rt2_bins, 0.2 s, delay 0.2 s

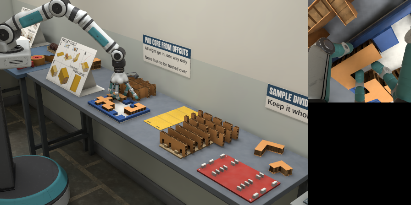R 641 -260 39, 0 0 -100, -91 -40 0, 47, tips 0 -32 147, 110 -36 132, 18 25 146, -18 25 147, -106 -34 135. Base. Camera 209 -2419 976, 26 88 -41, 96 -29 0

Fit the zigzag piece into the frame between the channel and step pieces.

0 128 128 136 128 128 128 177 128 129 128 129 128 126 128 128 128 128 128 128 127 128 127 128 128 128
